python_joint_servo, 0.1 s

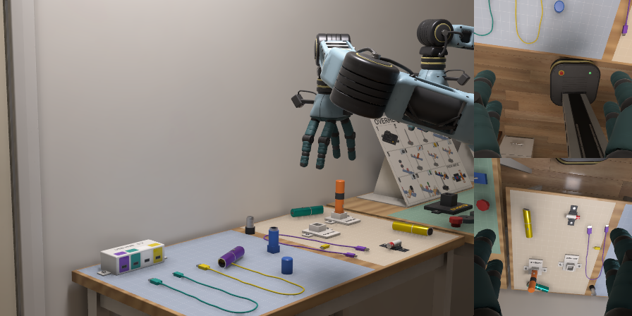R joints 132 56 -108 112 -63 97 144, 401 -217 312, 0 0 -100, 0 100 0, 112, tips 19 -66 131, 19 66 131, -19 66 131, -19 -66 131. L joints 114 49 -97 104 -72 97 -35, 446 195 277, 0 0 -100, 0 -100 0, 112, tips 19 66 131, 19 -66 131, -19 -66 131, -19 66 131. Torso joints 662. Base. Camera -306 1504 536, 59 -79 -17, -80 -60 1
right.servo_j([2.300, 0.972, -1.892, 1.958, -1.094, 1.694, 2.522])
right.gripper.move(0.112)
right.move_thumb(0.019, -0.066, 0.131)
right.move_index(0.019, 0.066, 0.131)
right.move_middle(-0.019, 0.066, 0.131)
right.move_ring(-0.019, -0.066, 0.131)
left.servo_j([1.989, 0.861, -1.687, 1.819, -1.259, 1.700, -0.609])
left.gripper.move(0.112)
left.move_thumb(0.019, 0.066, 0.131)
left.move_index(0.019, -0.066, 0.131)
left.move_middle(-0.019, -0.066, 0.131)
left.move_ring(-0.019, 0.066, 0.131)
torso.move(0.662)
base.move(0.000, 0.000, 0.000)

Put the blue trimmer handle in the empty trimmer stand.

right.servo_j([2.294, 0.963, -1.894, 1.947, -1.095, 1.692, 2.517])
left.servo_j([1.984, 0.856, -1.689, 1.807, -1.261, 1.698, -0.616])
base.move(0.027, -0.003, 0.040)
